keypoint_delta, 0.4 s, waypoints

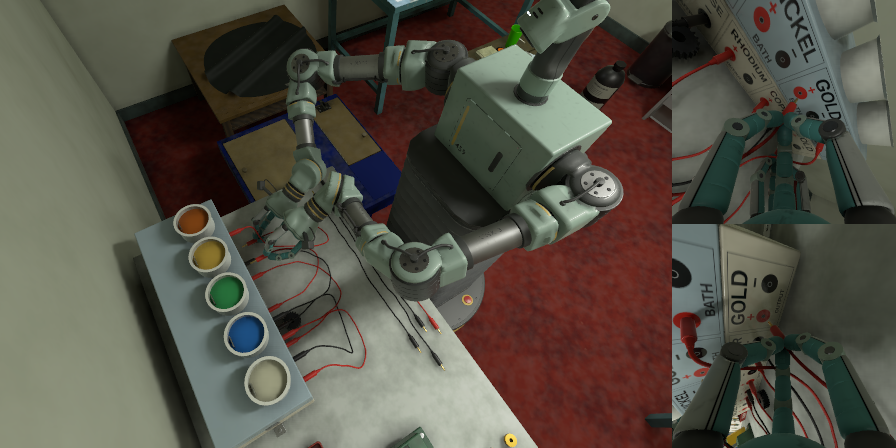R -200 944 475, -61 57 -55, 62 77 10, 2, tips 0 -8 145, 9 3 146, -9 3 146. L -148 852 384, -72 54 -44, -46 -84 -28, 2, tips 0 8 146, 9 -4 146, -9 -4 145. Base. Camera 1788, 2 88 48, 100 -2 0

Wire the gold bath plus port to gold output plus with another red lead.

R493499495502504501497497500t500501500i496500498m504500498 L494500496503506500498498498t500499499i495501498m504501498 B501500500
